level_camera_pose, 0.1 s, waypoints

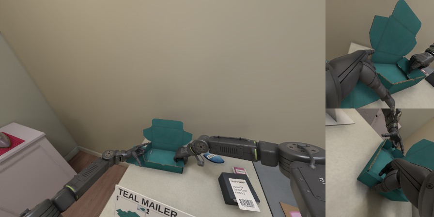R 104 607 350, 4 100 -1, -97 4 25, 18, tips 12 20 106, 12 63 103, 5 39 55, -8 36 48, -18 34 43. L -101 596 387, 91 35 -24, -26 2 -96, 81, tips 10 26 96, 20 -116 87, 5 -39 65, -9 -34 56, -18 -33 50. Base. Camera 1450, 0 56 83, 100 0 0
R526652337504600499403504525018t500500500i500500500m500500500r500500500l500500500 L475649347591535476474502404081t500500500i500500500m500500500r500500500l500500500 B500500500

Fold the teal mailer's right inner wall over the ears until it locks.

R526652337504600499403504526003t501509499i500499500m500500499r500501499 L475649345591534475474497403081m500501501l501501499
